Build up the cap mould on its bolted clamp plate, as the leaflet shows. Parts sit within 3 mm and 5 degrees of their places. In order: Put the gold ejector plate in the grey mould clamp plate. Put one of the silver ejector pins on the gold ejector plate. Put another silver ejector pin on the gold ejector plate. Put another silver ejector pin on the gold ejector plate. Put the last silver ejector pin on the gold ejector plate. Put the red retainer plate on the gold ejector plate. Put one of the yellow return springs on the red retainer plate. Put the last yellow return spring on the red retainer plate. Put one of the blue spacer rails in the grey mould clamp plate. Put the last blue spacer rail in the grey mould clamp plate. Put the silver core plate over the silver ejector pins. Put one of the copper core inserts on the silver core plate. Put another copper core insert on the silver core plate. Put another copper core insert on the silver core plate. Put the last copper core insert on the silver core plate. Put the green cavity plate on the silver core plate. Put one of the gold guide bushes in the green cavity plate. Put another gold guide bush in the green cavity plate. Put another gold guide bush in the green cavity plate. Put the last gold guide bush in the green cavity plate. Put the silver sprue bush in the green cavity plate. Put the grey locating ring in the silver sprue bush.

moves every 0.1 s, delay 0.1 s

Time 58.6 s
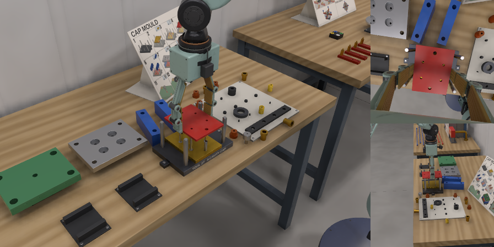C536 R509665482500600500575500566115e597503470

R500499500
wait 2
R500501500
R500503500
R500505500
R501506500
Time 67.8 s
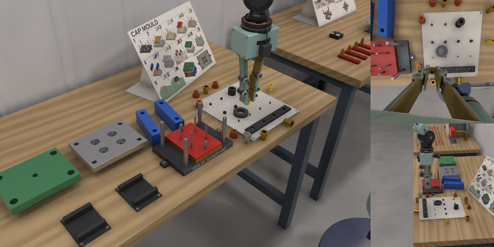C536 R551659505501600502586498551018e624486478

R463484459
R462486458
R462489458
R462495458
R463502459
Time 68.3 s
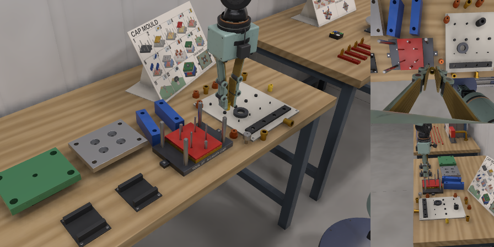C536 R531652484501600502586498551018e616489468

R468515465
R475525474498500501500
R485533485
R494533493
R499525498
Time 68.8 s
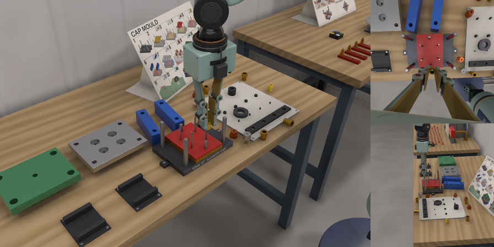C536 R518662471502600501586498551018e602498463

R500516500499500502500
R500508500
R500505500
hold
hold
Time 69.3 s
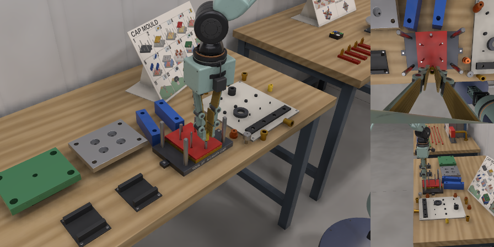C536 R518668471500600500586500551018e600499464

hold
R500502500
R500504500
R500505500
R500505500
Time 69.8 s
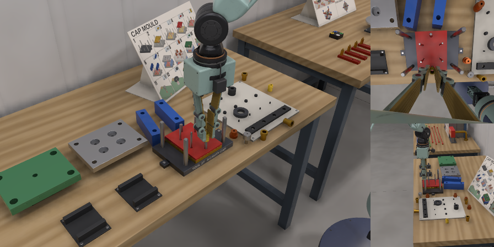C536 R518670471500600500586500551018e600500464

R500508500
R500511500
R500514500
R500514500
R500510500
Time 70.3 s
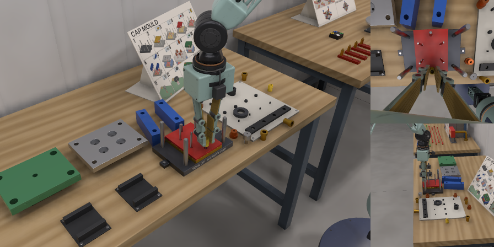C536 R518676471500600500586500551018e596503464

R500506500
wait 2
R500500500500500500521
hold
R500499500
R500497500
R500491500
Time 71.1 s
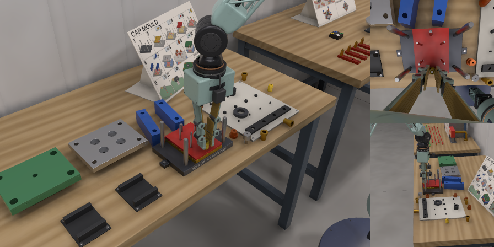C536 R518677471500600500586500551019e596503464

R500483500
R500469500
R501459501
R507460508
R513470518500499499500
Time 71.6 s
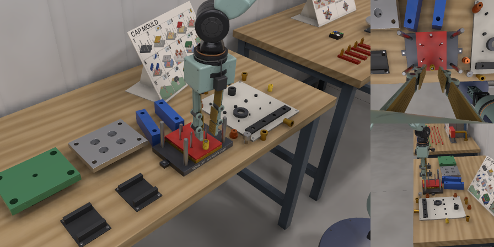C536 R519662471499600500586501551040e606496464

R521482531
R527491540500499499500
R530498545500498499500
R531503545500498499500
R531506545501498499500
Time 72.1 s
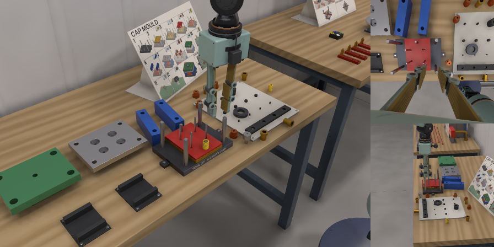C536 R531656489499600499584501554040e617490474

R531507545501498499500
R531508544502497499500
R531508545502497499500
R531508544
R531508545502498498500
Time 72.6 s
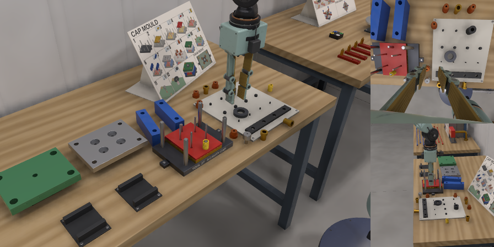C536 R548660512499600498582502557040e624488486

R531508545502498499500
R531508545502498499500
R531508545502498499500
R530507545502497498500
R532508545502497498500
